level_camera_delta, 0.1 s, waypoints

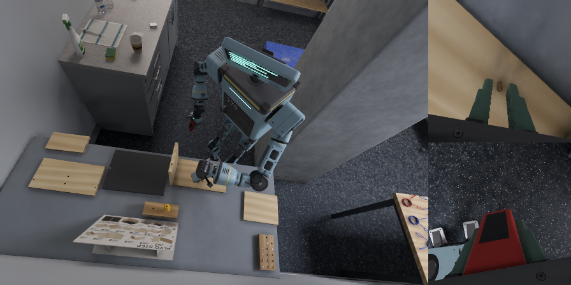R 42 1509 987, -20 97 -17, -64 1 77, 42. L 102 1251 411, 0 100 -1, -92 -1 -38, 20. Base. Camera 2058, 13 87 48, 99 -15 0

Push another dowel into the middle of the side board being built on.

R500499500500500501490 L505484502501499500500 B500500500
